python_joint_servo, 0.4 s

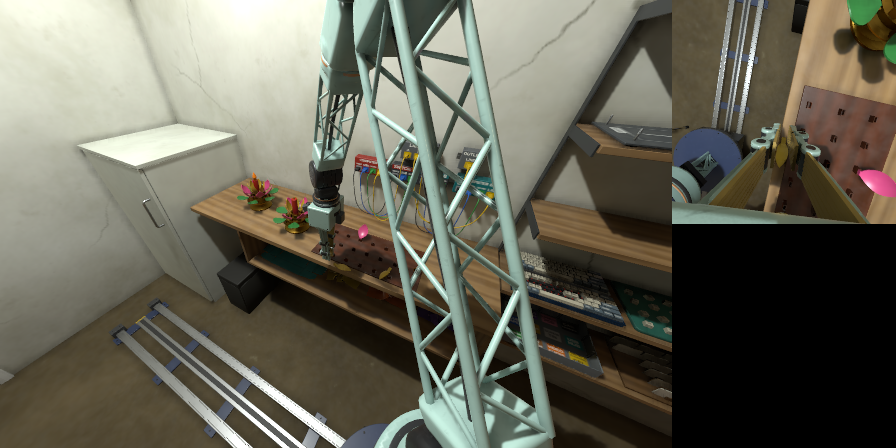R joints 0 32 120 -1 27 -46, 675 -6 63, 1 -1 -100, 72 -70 1, 16. Torso joints 18. Base. Head -20 37. Camera 62 181 682, 75 -27 -60, -34 -94 0
arm.servo_j([0.006, 0.553, 2.098, -0.012, 0.477, -0.796])
arm.gripper.move(0.016)
torso.move(0.018)
base.move(0.000, 0.000, 0.000)
head.move(-0.344, 0.640)

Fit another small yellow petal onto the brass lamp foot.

arm.servo_j([0.008, 0.567, 2.096, -0.005, 0.473, -0.804])
